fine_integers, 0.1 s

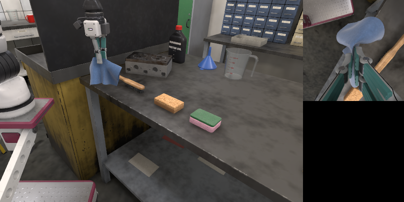R 344 -397 1036, 0 -1 -100, 97 -25 0, 2. Camera -402 -585 1281, 86 -2 -50, -2 -100 1
34358,-39689,103629,24779,19181,-60,244

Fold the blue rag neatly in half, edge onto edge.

33972,-37416,102691,26142,17297,-77,488
